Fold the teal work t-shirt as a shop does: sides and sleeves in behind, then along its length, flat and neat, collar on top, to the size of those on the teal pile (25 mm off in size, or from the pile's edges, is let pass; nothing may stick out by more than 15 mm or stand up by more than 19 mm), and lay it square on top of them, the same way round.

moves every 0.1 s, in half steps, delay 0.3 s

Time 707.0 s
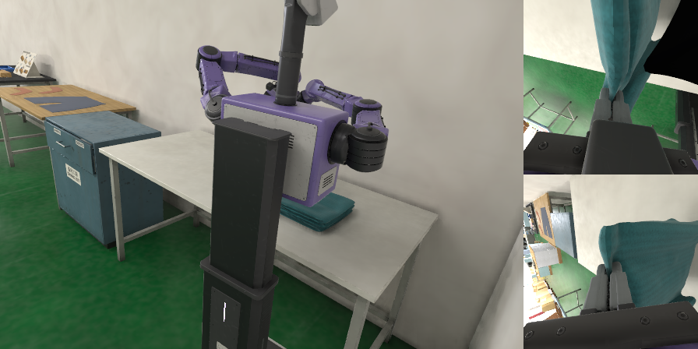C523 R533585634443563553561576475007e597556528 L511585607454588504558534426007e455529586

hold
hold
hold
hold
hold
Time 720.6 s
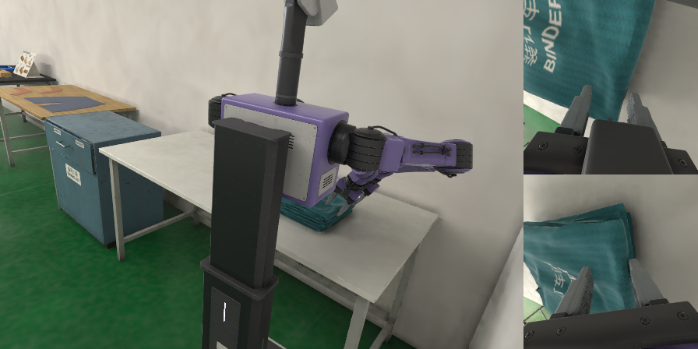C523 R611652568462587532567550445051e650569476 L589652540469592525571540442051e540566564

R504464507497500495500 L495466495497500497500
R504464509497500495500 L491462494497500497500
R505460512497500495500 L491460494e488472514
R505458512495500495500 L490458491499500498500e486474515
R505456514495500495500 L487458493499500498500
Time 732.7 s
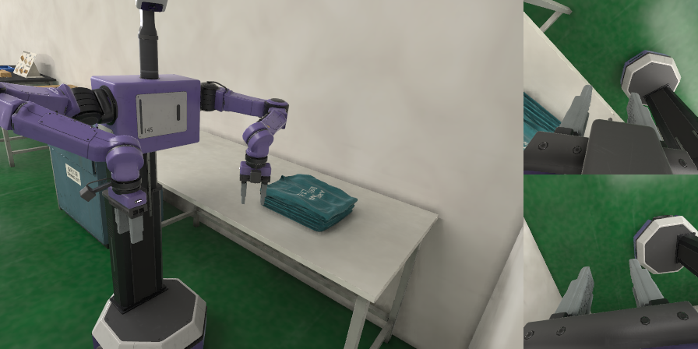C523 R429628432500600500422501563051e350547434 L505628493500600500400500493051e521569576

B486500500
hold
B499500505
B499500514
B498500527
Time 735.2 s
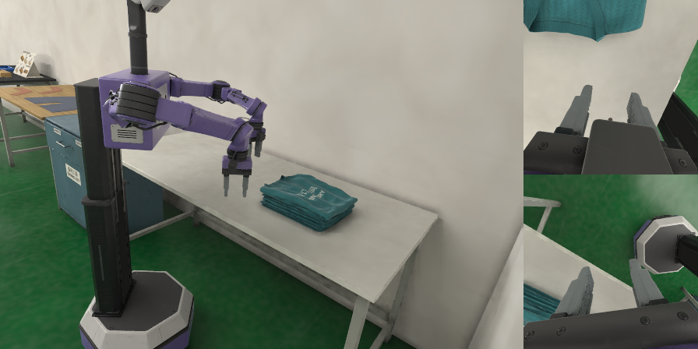C523 R494628503500600500401500489051e437546447 L504628600500600500435500424051e455569668

L500500500
hold
hold
hold
hold
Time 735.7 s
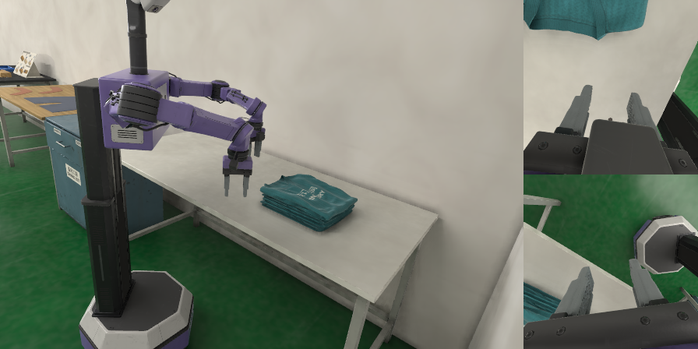C523 R494629502500600500401500489051e437547447 L504628599500600500435500424051e455569668

L507506498
L515514498
L524522496500502500500
L528526495
L531532493
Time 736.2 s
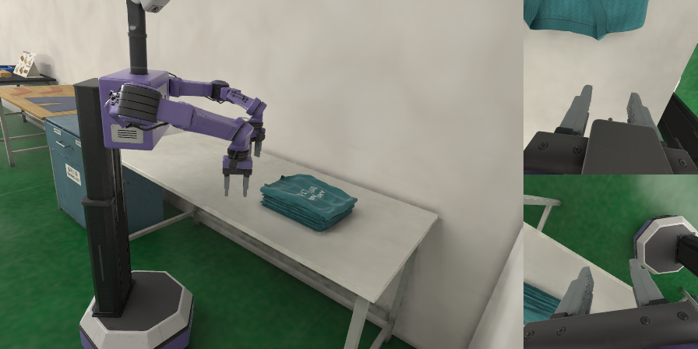C523 R494628502500600500401500489051e437547447 L505629599500600500435500424051e456570667

L533536494
L535542492500502500500e512526470
L537546493e510534468
L535550492
L533550492499502498497
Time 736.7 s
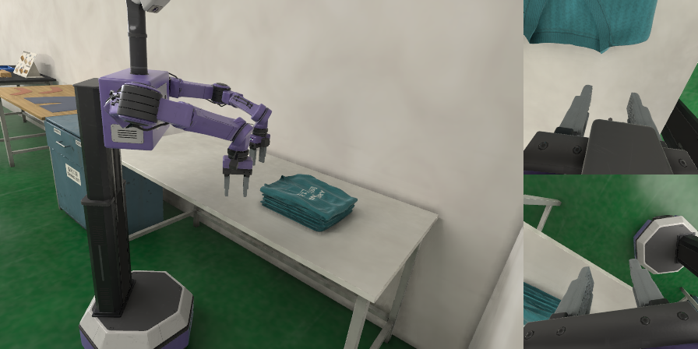C523 R494628502500600500401500489051e437547447 L511636598500600500435500424051e458573662

L529552493
L524552494
L522552493500500500500
L520550495
L518546494e503526472
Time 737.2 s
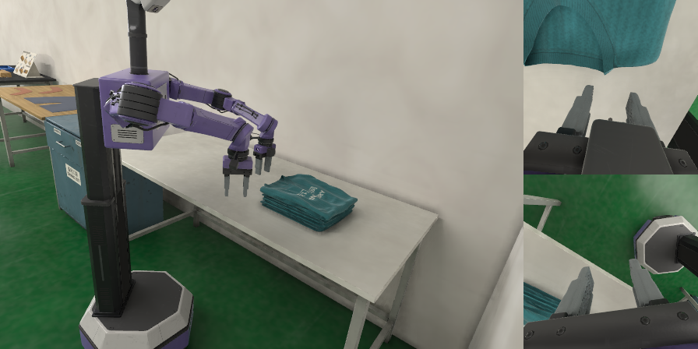C523 R494628502500600500401500489051e437546447 L518646596500600500434500425048e460579656

L514542495e499526479
L509538496
L507532498
L504520499
hold
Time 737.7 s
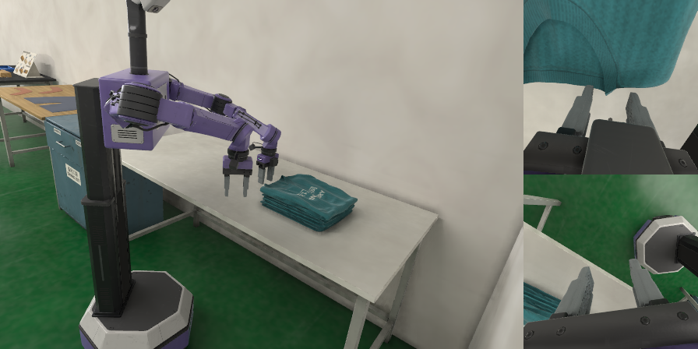C523 R494629502500600500401500489051e437547447 L521656595499600500434499425048e460584650

hold
L500500500
hold
L500500500
L500502500
L500504500
L500506500
L500508500
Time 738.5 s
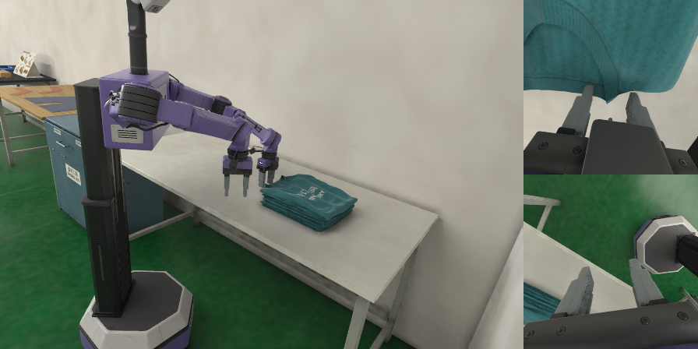C523 R494628502500600500401500489051e437547447 L522659595500600500434500425048e460585649

L500508500
L500508500
L500508500500500500497
L500506500500500500496
L500506500
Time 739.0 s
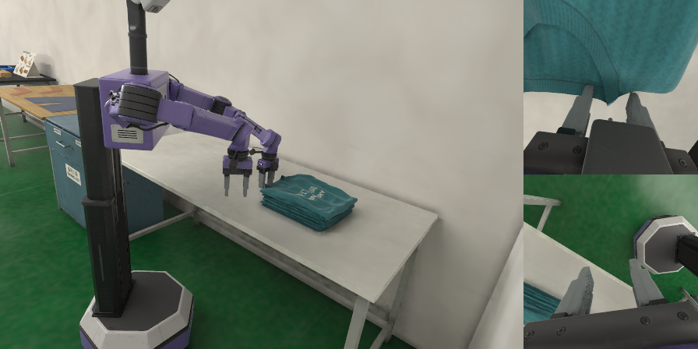C523 R494628502500600500401500489051e437547447 L522660595499600500434500425048e460586649

L500506500500500500503
L500508500
L500500500 B500500500
hold
hold
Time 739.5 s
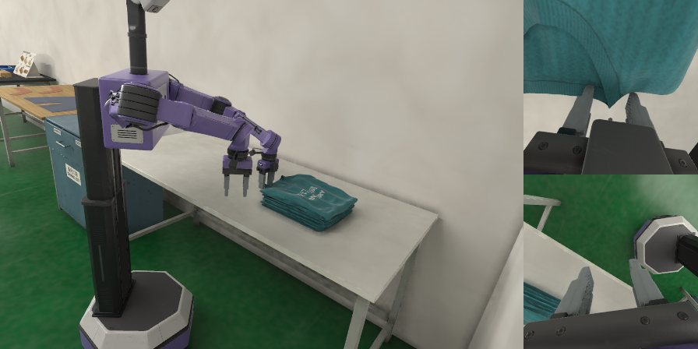C523 R494628502500600500401500489051e437547447 L522661595500600500434500425047e460586648

hold
hold
hold
L500502502500500500490
L500502502500500500490
hold
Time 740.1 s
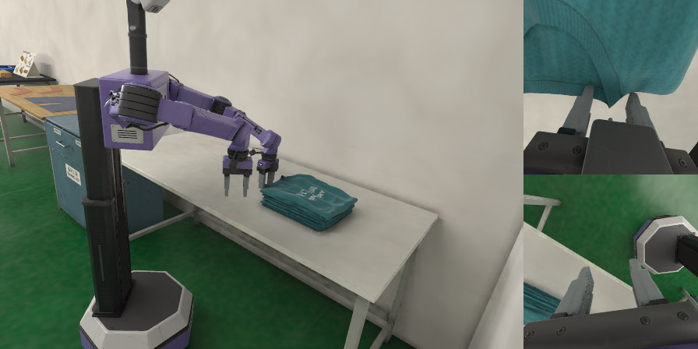C523 R494628502500600500401500489051e437547447 L522660595500600500434500425047e460586648

L498500500500500500503
L498500500500500500494
L500500500500500500490
hold
L500500500500500500503
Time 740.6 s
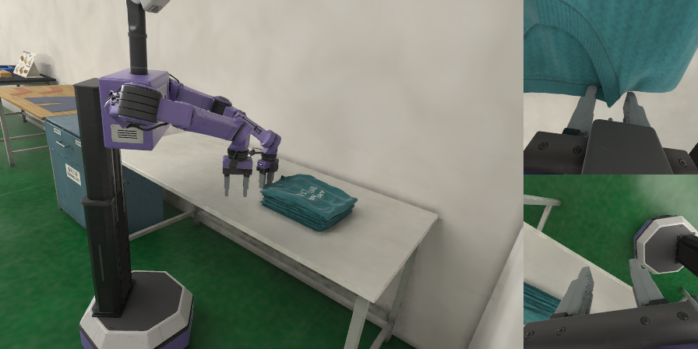C523 R494628502500600500401500489051e437547447 L522660595500600500434500425032e460586649

L500500500500500500495
L500502500500500500490
hold
L500500500500500500504
L500500500500500500495
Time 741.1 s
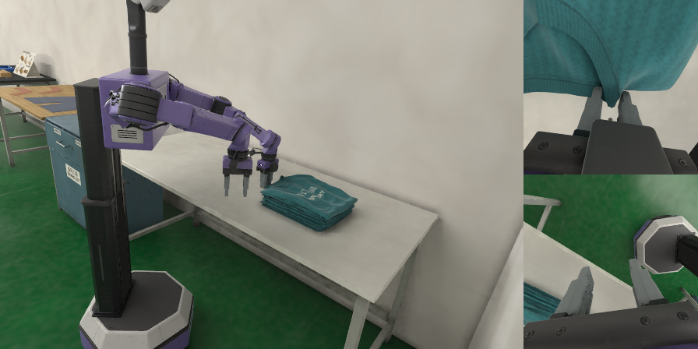C523 R494628502500600500401500489051e437547447 L522660595500600500434500425023e460586649

L500500500500500500490
hold
L500500500500500500503
L500500502500500500494
L500502500500500500490
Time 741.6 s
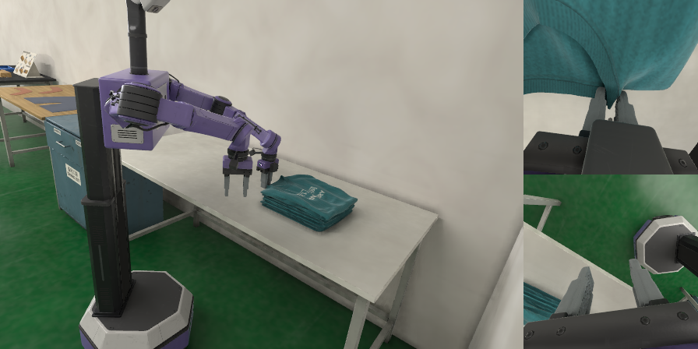C523 R494628502500600500401500489051e437547447 L522660595500600500434500425017e460586649

hold
L500500500500500500504
hold
L500500500500500500497
L500502502500500500493
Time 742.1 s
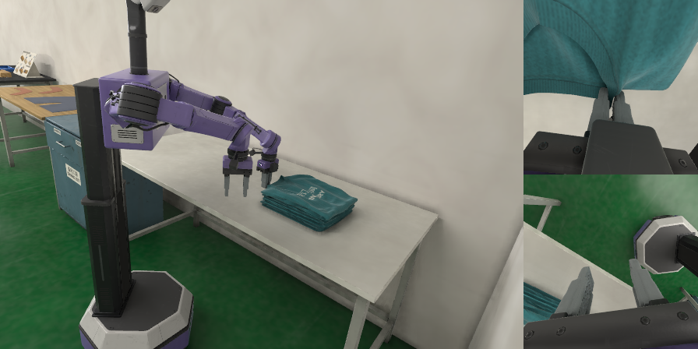C523 R494628502500600500401500489051e437547447 L522661595500600500434500425010e460586649

hold
L500500502500500500504
L500500500500500500495
hold
hold
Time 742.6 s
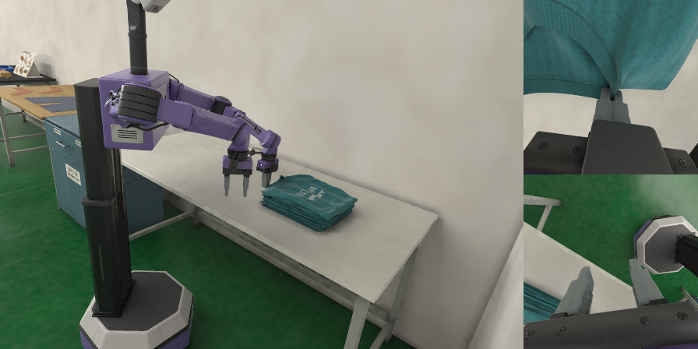C523 R494628502500600500401500489051e437547447 L522661595500600500434500425006e460586649

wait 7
L500492502
L497484505
L496476507500502500500
L492470508500504500500
L491466510
L489462512500506502500
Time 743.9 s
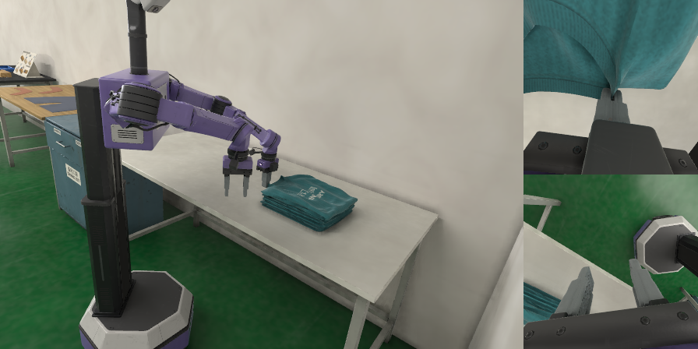C523 R494629502500600500401500489051e437547447 L522659595500600500434500425003e460584650

L488460514500506502500e493486527
L486460515500506502500e493488527
L485458519500506500500
L482456522500508500500
L477454525500510500500
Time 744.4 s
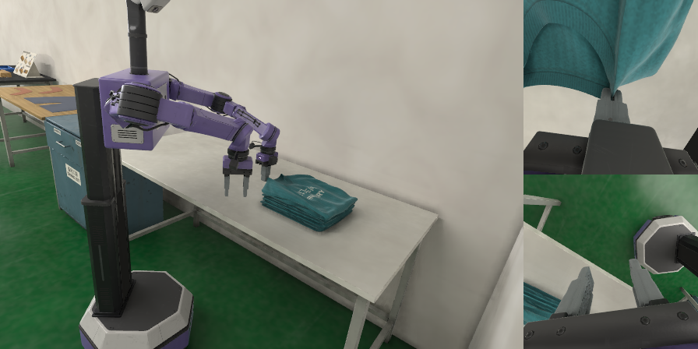C523 R494628502500600500401500489051e437547447 L520652597500600500431500428003e460581655

L472456528500510502500
L472456530500512502500
L469456531500512502500e481482543
L468458535500512500500e479486544
L466460535500512500500
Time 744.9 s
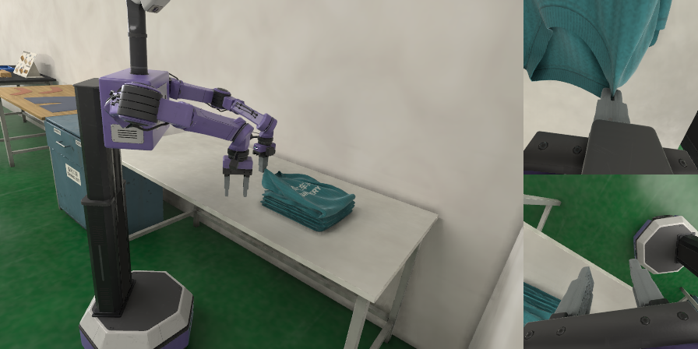C523 R494628502500600500401500489051e437547447 L515643602500600500427500432003e457576663

L464466536500512500500
L464472536500514502500
L466476537501514502500
L466478537501514502500
L466482535500514502500
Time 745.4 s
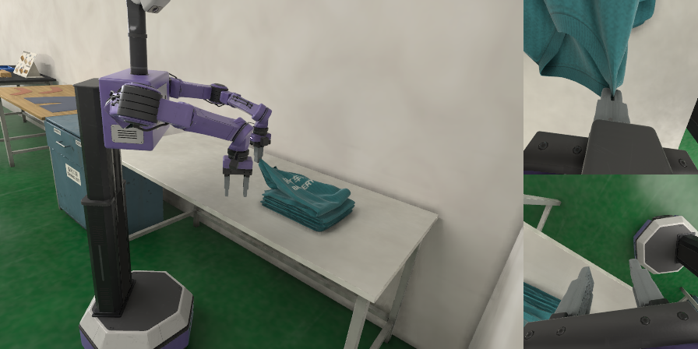C523 R494628502500600500401500489051e437547447 L509635610501600499421500439003e452573673

L467484533500514500500
L467486533500512500500e469502533
L469488531500512500500e469500531
L470490530500512502500e470500530
L473492526500512502500e473498526
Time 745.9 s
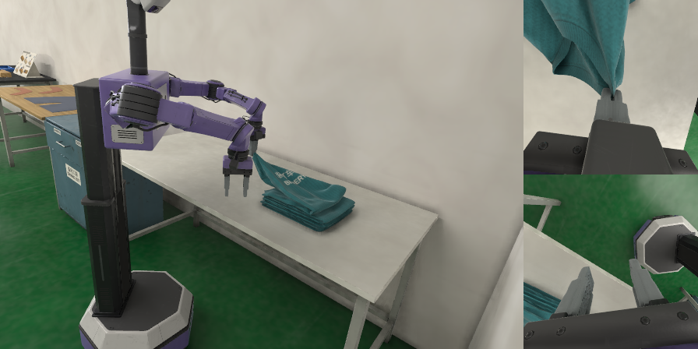C523 R494628502500600500401500489051e437547447 L502630617500600499415500447003e446571681

L476494523502510500500
L481496520502508500500
L486498513
hold
hold
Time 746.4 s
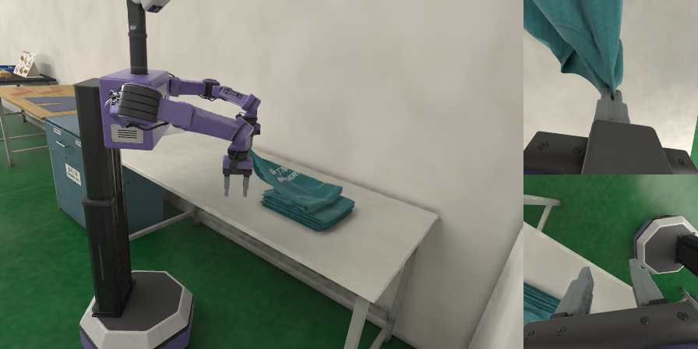C523 R494629502500600500401500489051e437547447 L496629622500600500411500453003e440571686

hold
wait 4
B500500503
B500500510
B500500522
L499498504 B500500534
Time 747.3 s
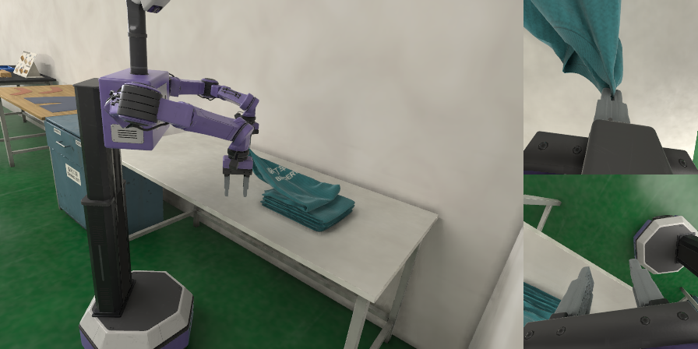C523 R494628502500600500401500489051e437547447 L495629624500600500411500455003e439571687

R501498504 B500500545
B500500555
L497500503 B500500563
R500500502 B500500569
R500500502 B500500574
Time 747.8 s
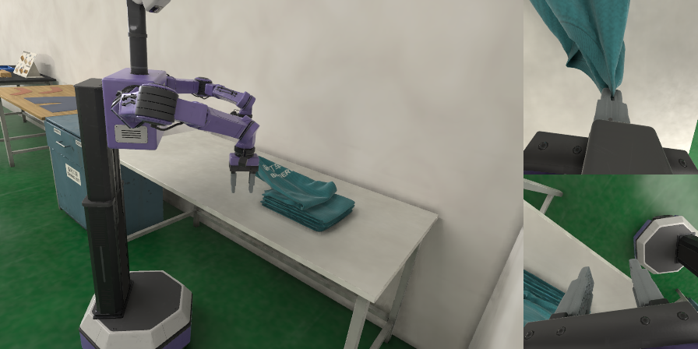C523 R501628515500600500403500478051e453546456 L488628636500600500416500445003e423570694

B500500578
B500500580
B501500580
B501500578
B500500575
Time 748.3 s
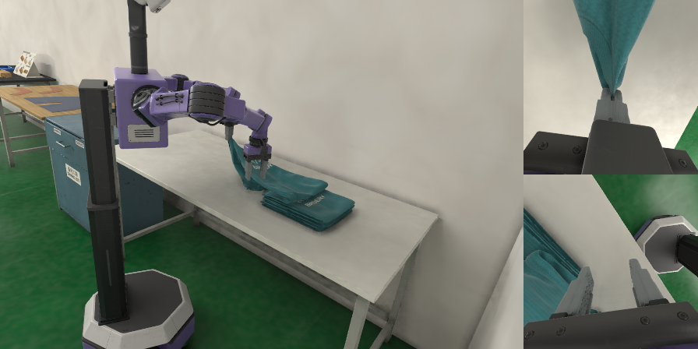C523 R510629550500600500412500452051e481546480 L466628663500600500434500425003e387571701

B500500569
B500500562
B500500553
R500500498 B500500544
B500500533
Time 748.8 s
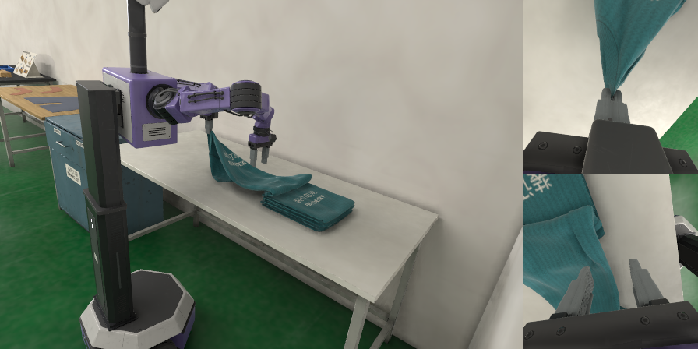C523 R511628586500600500428500430051e501546510 L437629683500600500457500410003e352571698

L502500499 B500500522
R501500496 B500500510
hold
L502498499
R500500498
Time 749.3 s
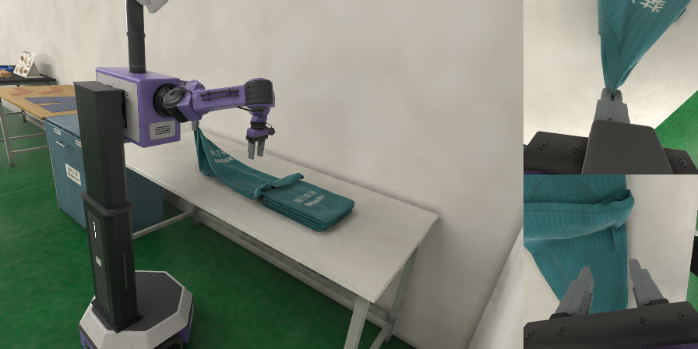C523 R507628603500600500438500422051e506546523 L422629689500600500469500405003e338571694

hold
hold
R498500500 L492502506500502500500
R497502497 L484502513500504500500
R495504497500502500500 L476506521500504500500
